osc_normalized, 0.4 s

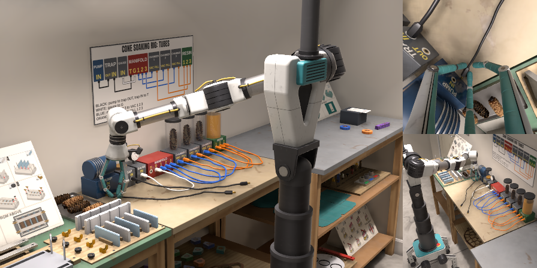R 642 206 865, 7 3 -100, -48 88 0, 18, tips 0 -15 199, 13 7 200, -14 8 200. Base. Camera -891 1451 1634, 64 -72 -26, -75 -66 0

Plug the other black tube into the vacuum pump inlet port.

[0.001, 0.000, -0.006, 0.009, -0.004, 0.002, 0.80, 0.000, 0.000, 0.000, 0.000, 0.000, 0.000, 0.000, 0.000, 0.000, 0.000, 0.000, 0.000]
